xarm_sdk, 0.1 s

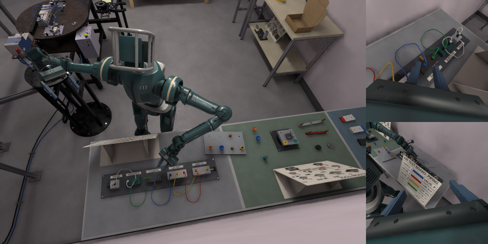R 331 -261 1361, 35 74 -58, 93 -19 32, 110. L 446 293 1024, 65 -28 -70, -41 -91 -1, 31. Base. Camera 665 489 2099, -46 -15 -88, -36 93 3
right.set_servo_cartesian([330.8, -261.3, 1361.2, 150.8, -48.7, 101.3])
right.set_gripper_position(850)
left.set_servo_cartesian([446.0, 293.2, 1024.2, -178.9, -45.5, -25.0])
left.set_gripper_position(241)
base.move(0.0, 0.0, 0.0)

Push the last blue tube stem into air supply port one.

right.set_servo_cartesian([330.6, -261.5, 1361.1, 150.8, -48.7, 101.3])
left.set_servo_cartesian([447.0, 293.4, 1053.2, -179.0, -45.5, -25.0])
left.set_gripper_position(426)
base.move(0.1, -0.1, 0.0)
